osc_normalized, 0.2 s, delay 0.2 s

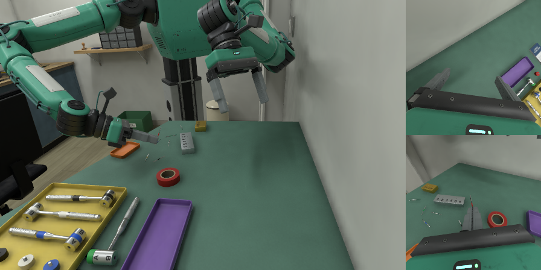R 473 -340 90, 21 86 -46, 97 -14 19, 1. L 662 -163 211, 51 0 -86, 11 -99 6, 110. Camera 1107 -484 401, -81 38 -44, 46 89 -7

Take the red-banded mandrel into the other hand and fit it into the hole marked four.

[0.000, 0.000, 0.000, 0.000, 0.000, 0.000, 0.99, -0.363, -0.239, -0.111, -0.182, -0.159, -0.109, -1.00]
